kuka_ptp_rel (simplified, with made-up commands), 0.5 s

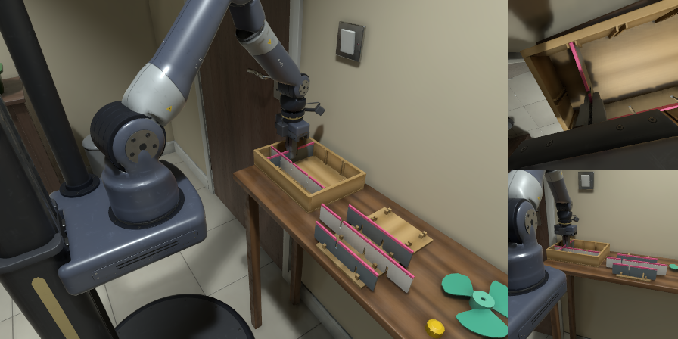R joints -11 52 86 0 42 11, 522 93 42, 0 0 -100, 0 -100 0, 3. Torso joints 552. Base. Camera -13 -619 590, 41 72 -56, 86 -51 -3

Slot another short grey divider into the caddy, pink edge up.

PTP_REL {A1 0.12, A2 -0.57, A3 0.28, A4 0.35, A5 0.06, A6 -0.39}
GRIP(24.1)
